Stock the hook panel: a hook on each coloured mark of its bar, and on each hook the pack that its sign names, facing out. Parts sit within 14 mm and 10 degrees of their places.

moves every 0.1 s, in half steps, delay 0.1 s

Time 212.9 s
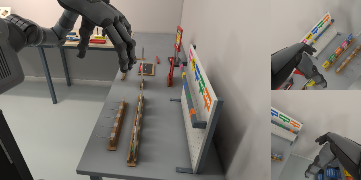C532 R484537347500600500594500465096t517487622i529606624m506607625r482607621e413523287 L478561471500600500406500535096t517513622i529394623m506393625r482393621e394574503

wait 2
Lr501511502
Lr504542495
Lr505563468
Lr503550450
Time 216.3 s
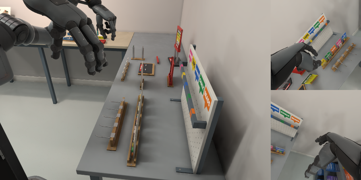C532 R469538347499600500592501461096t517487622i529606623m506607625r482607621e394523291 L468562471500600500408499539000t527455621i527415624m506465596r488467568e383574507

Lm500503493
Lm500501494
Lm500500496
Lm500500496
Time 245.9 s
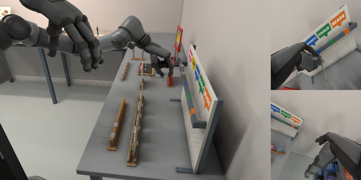C532 R467537348500600500592500462096t517487622i529606623m506607625r482607621e394523291 L532587426516599498402516510000t528452619i526422625m506465577r488467568e430579480

L583498489
L562504491499500498500
L542506493
L520504498
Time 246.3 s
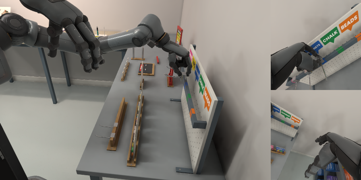C532 R467537348500600500592500462096t517487622i529606623m506607625r482607621e394523291 L548586424515599497402516511000t528452619i526422625m506465577r488467568e441574469

hold
hold
hold
hold
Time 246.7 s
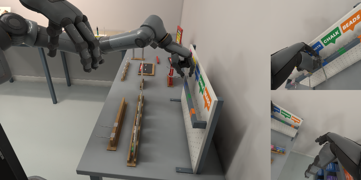C532 R467537348500600500592500462096t517487622i529606623m506607625r482607621e394523291 L549586424516599497402516511000t528452619i526422625m506465577r488467568e442574467

hold
L499502498
L499502498
L500502500
hold
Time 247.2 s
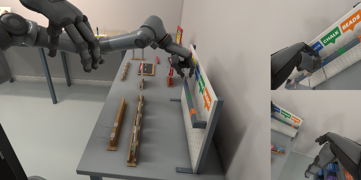C532 R467537348500600500592500462096t517487622i529606623m506607625r482607621e394523291 L549587424516599497402516511000t528452619i526422625m506465577r488467568e442574467

hold
L502504499499502498500
L506508498501504496500
L506514500503506495500
L506518500503506495500
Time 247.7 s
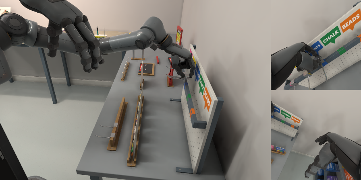C532 R467537348500600500592500462096t517487622i529606623m506607625r482607621e394523291 L550587424518598497402518512000t528452619i526422625m506465577r488467568e442575467

L504520501
L502522499
L502522499
L500522500
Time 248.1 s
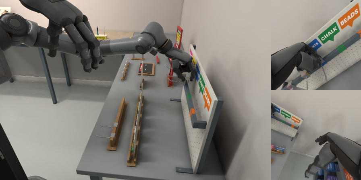C532 R467537348500600500592500462096t517487622i529606623m506607625r482607621e394523291 L551592424520598498403520515000t528452619i526422625m506465577r488467568e441576468

L500522500
L500520500t499499501
L500512500499500498500t498498501
Lt498497500
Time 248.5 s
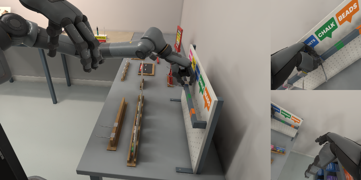C532 R467537348500600500592500462096t517487622i529606623m506607625r482607621e394523291 L551597424520598498403520515000t528453620i526423625m506465577r488467568e440578467

Lt498495499
Lt499494497
Lt500498498i501494500
Lt501503500
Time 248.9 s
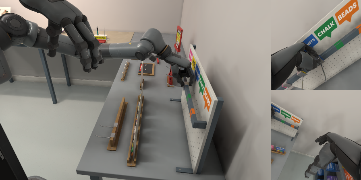C532 R467537348500600500592500462096t517487622i529606623m506607625r482607621e394523291 L551597424520598498403521515000t526452621i526423625m506465577r488467568e440579468

Lt502505500i501494500
Lt503506501i500496500
Lt501503501i500499500
Lt499500501
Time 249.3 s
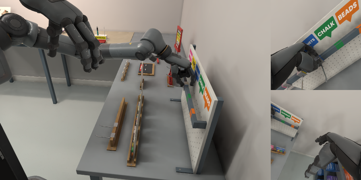C532 R467537348500600500592500462096t517487622i529606623m506607625r482607621e394523291 L551597424520598498403521515000t528456621i527416625m506465577r488467568e440579468

Lt498496500
Lt497495500
hold
Lt500499500
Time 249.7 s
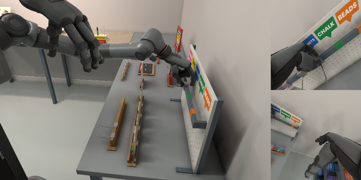C532 R467537348500600500592500462096t517487622i529606623m506607625r482607621e394523291 L551597424520598498403521515000t526454622i527416625m506465577r488467568e440579468

Lt501503500
Lt502506501
Lt503506501
Lt503505501
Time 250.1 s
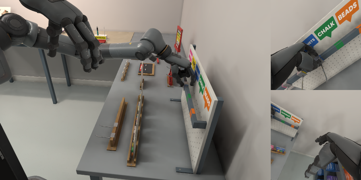C532 R467537348500600500592500462096t517487622i529606623m506607625r482607621e394523291 L551597424520598498403521515000t527456622i527416625m506465577r488467568e440579468

L499498498t502504500
L499488498t499501500
L496476499t497497499
L482468501e498490515
